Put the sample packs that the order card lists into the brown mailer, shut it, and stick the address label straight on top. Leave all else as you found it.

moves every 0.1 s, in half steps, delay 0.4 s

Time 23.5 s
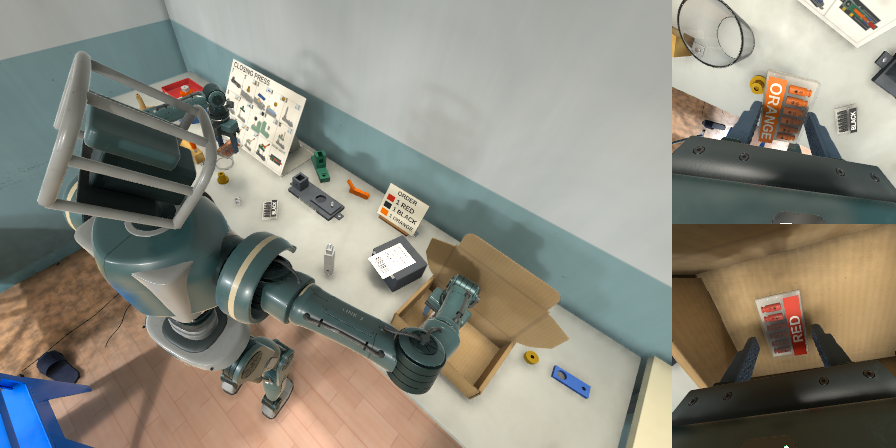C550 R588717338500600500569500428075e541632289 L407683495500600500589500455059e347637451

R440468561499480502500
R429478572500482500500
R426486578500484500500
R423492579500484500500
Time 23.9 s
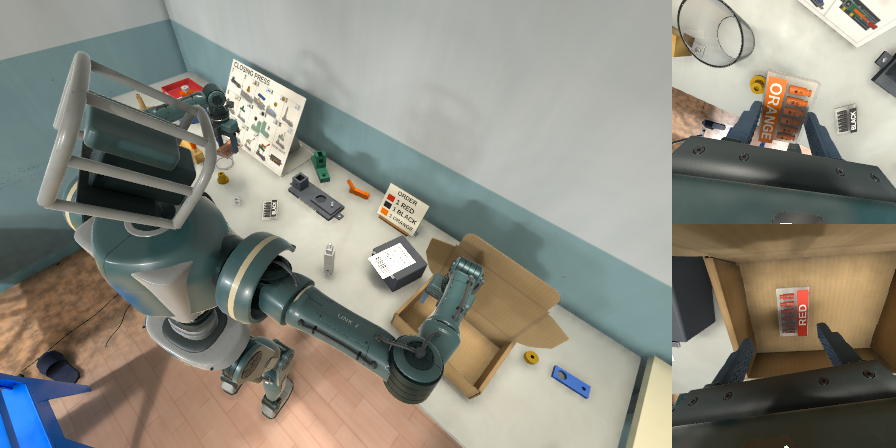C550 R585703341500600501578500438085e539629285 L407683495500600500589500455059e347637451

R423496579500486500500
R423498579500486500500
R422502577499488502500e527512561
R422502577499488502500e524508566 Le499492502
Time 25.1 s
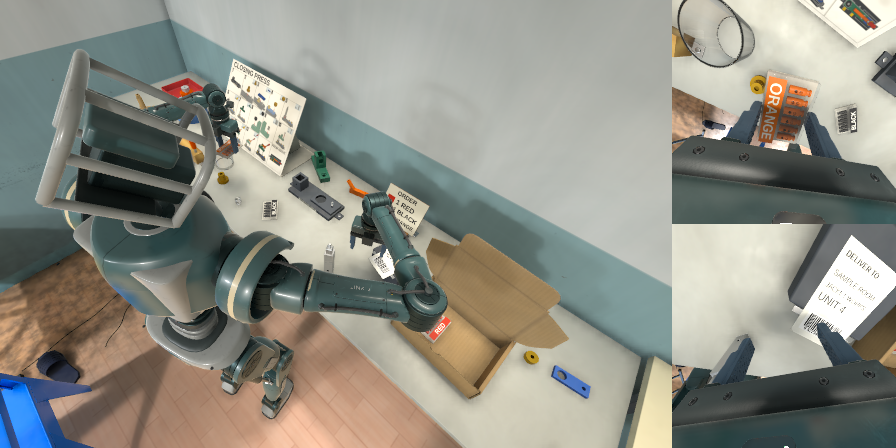C550 R534698391500600500595500468085e550636316 L407683495500600500589500455059e346637451

R416508567502488501500e475510601
R412510566500488500500
R414510566500488500500
R412512566502488501500
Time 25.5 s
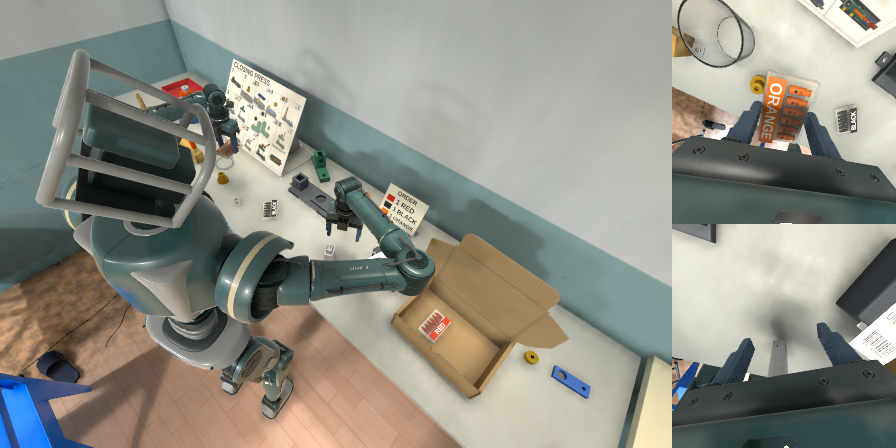C550 R516700406500600500597500477085e550640337 L407683495500600500589500455059e346637451

R413512564502488501500
R411512563502488501500e443508584
R411512563500488500500e435504582
R411510563500488500500
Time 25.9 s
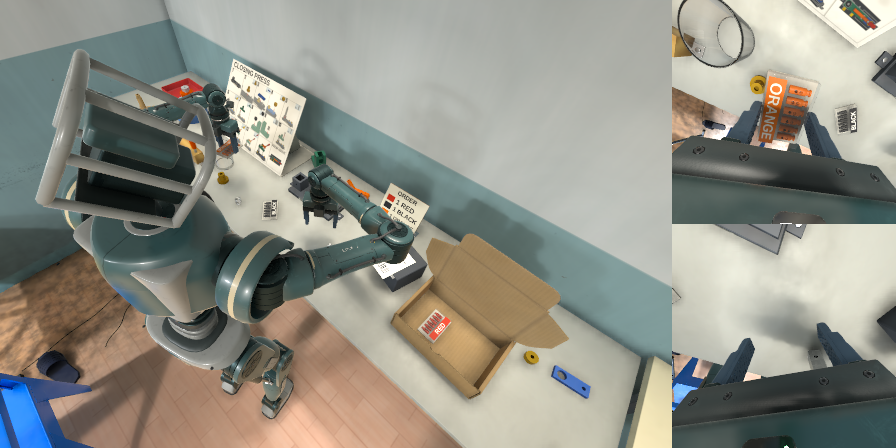C550 R497702421500600499599500486085e543643359 L407683495500600500589500455059e346637451

R411510563502488501500
R413512564502488501500
R413512564502490501500
R416512560502490501500
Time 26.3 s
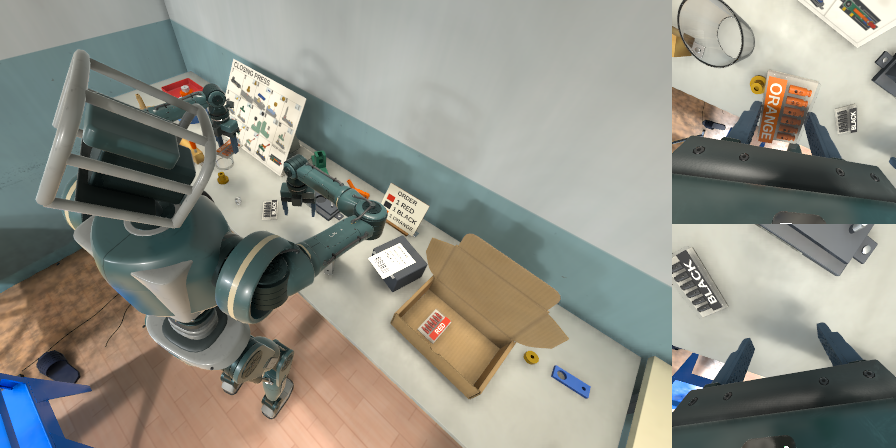C550 R477705435500600499600500495085e529645378 L407683495500600500589500455059e346637451

R430508552502490501500e419498541
R449506538502492501500e437496529
R471504523e463498515
R489502510
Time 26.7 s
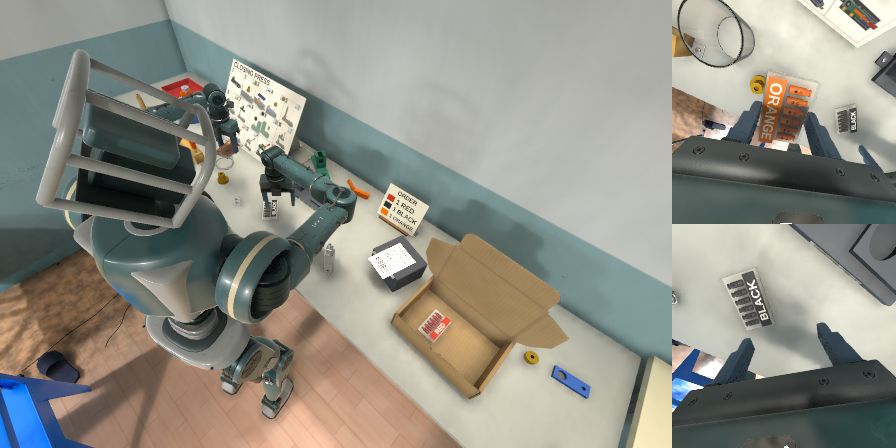C550 R458707448500600500600500503085e511647392 L407683495500600500589500455059e346637451

hold
hold
R500500500
R500508500500500500497
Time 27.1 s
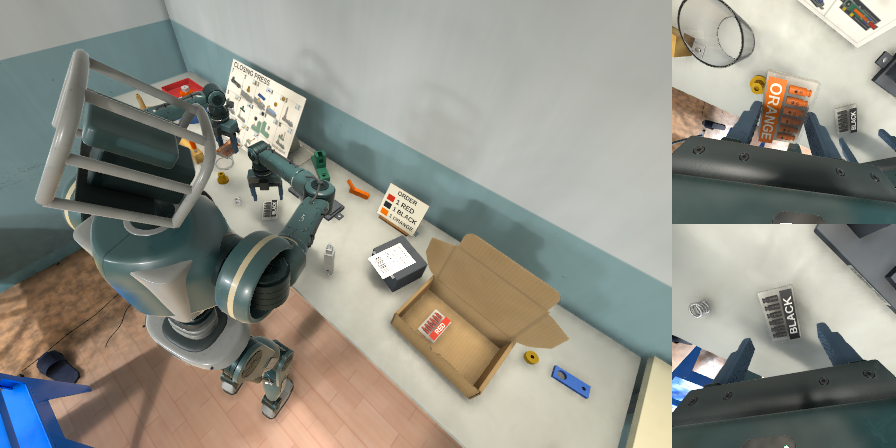C550 R448709455500600500600500508085e497647398 L407683495500600500589500455059e346637451

R498524499
R498542501500500500497
R498554501500500500497
R498552501500500500497
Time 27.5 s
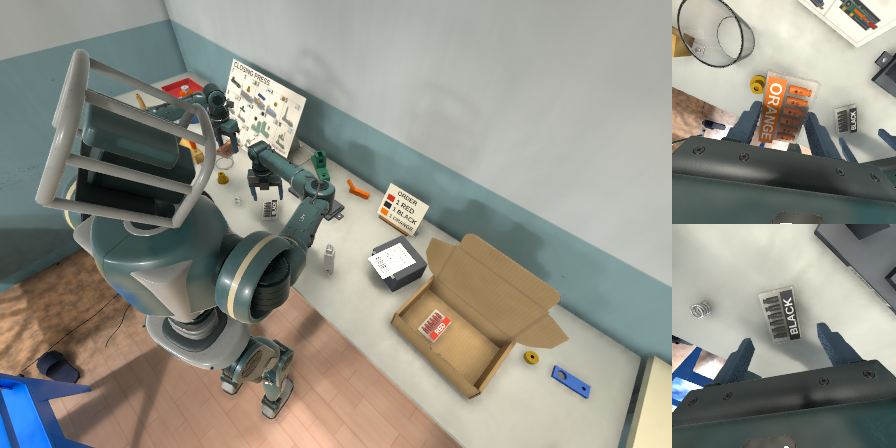C550 R448709455500600501600500507085e497647398 L407683495500600500589500455059e346637451

R498542499500500500497
R500534500500500500497
R500530500
R498522499
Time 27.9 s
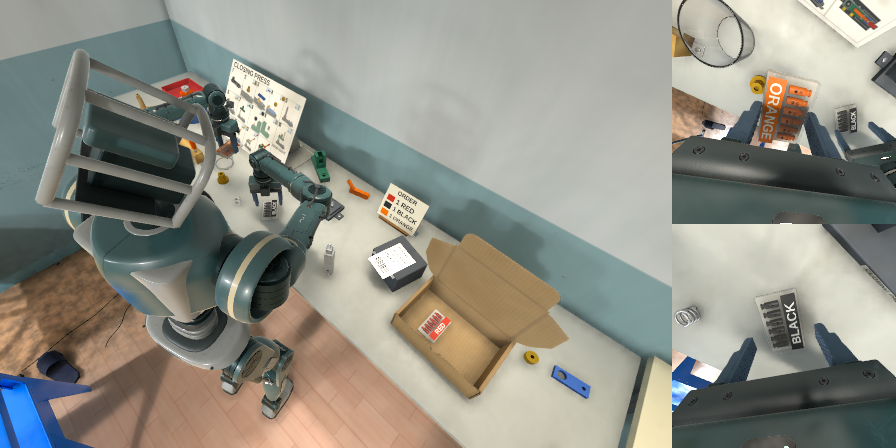C550 R447718455500600500600500508078e495651398 L407683495500600500589500455059e346637451

hold
R500502500
R502500501500500500497
hold
